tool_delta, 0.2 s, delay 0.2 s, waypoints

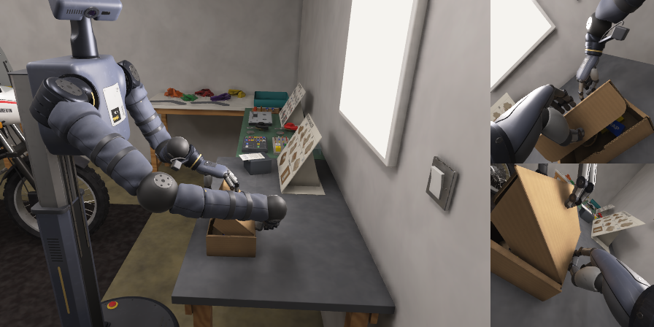R 67 631 961, -1 98 17, -1 -17 98, 0, tips 33 78 94, 29 110 121, 5 40 64, -10 37 59, -22 37 55. L -61 534 1037, 28 96 -3, -95 28 13, 46, tips 15 -14 124, 21 -75 125, 4 -76 125, -12 -74 121, -28 -76 110. Base. Camera 1487, 1 37 93, 100 -2 0

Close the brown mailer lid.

R500500500500499501500t500501500i501501500m500500501r500500500l500500501 L498503515528500500480t500490500i500502500m500500500r500500500l500501500
